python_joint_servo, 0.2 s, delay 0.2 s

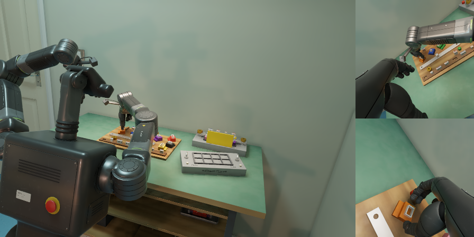R joints 115 -12 -92 37 84 -61 24, 699 142 56, -1 0 -100, 88 48 -1, 44, tips 15 17 124, 24 76 125, 7 77 125, -10 41 66, -21 39 59. L joints 155 40 -78 113 107 -105 76, 386 126 302, 0 0 -100, -100 0 0, 96, tips 15 12 123, 21 -106 124, 4 -106 125, -13 -107 122, -28 -104 102. Torso joints 118. Base. Camera -458 -499 598, 91 25 -34, 29 -95 9
right.servo_j([1.999, -0.208, -1.598, 0.642, 1.466, -1.056, 0.413])
right.gripper.move(0.044)
right.move_thumb(0.015, 0.017, 0.124)
right.move_index(0.024, 0.076, 0.125)
right.move_middle(0.007, 0.077, 0.125)
right.move_ring(-0.010, 0.041, 0.066)
right.move_little(-0.021, 0.039, 0.059)
left.servo_j([2.700, 0.694, -1.355, 1.968, 1.862, -1.826, 1.329])
left.gripper.move(0.096)
left.move_thumb(0.015, 0.012, 0.123)
left.move_index(0.021, -0.106, 0.124)
left.move_middle(0.004, -0.106, 0.125)
left.move_ring(-0.013, -0.107, 0.122)
left.move_little(-0.028, -0.104, 0.102)
torso.move(0.118)
base.move(0.000, 0.000, 0.000)

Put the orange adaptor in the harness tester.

right.servo_j([1.971, -0.194, -1.614, 0.676, 1.434, -1.026, 0.452])
right.gripper.move(0.036)
right.move_thumb(0.015, 0.022, 0.124)
right.move_index(0.024, 0.071, 0.125)
right.move_middle(0.007, 0.072, 0.125)
